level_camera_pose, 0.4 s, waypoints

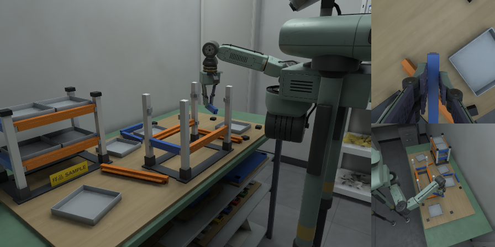R 105 302 1245, -3 100 9, 96 0 27, 15. Base. Camera 461, 0 31 95, 100 1 0
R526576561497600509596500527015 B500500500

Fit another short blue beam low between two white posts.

R533574535493600506575501566008
